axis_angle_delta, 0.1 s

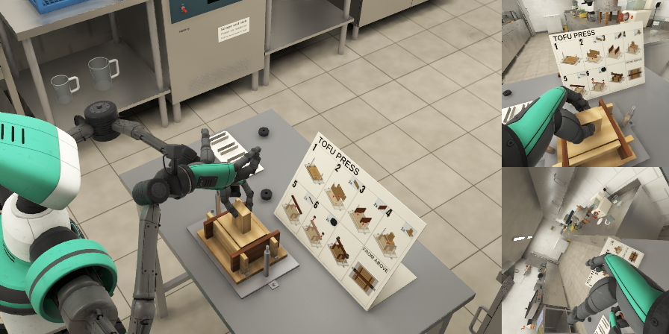R 444 -256 545, 74 67 -4, 64 -72 -26, 96, tips 15 -12 123, 21 106 124, 4 106 125, -13 107 122, -28 104 102. L 540 -147 165, 1 -52 -85, -100 -2 0, 23, tips 15 -28 124, 23 -66 125, 7 -66 125, -10 -43 56, -22 -42 51. Base. Camera -52 -1056 1409, 40 59 -70, 83 -56 1

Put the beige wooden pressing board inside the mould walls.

right position: 0.0 0.0 0.0
left position: 0.0 0.0 0.0; gripper: 0.8; thumb: 0.1 -1.2 -0.3; index: 0.0 0.6 -0.2; middle: 0.0 0.5 -0.2; ring: 0.0 0.0 0.0; little: 0.1 0.1 0.0
base: 0.0 0.0 0.0
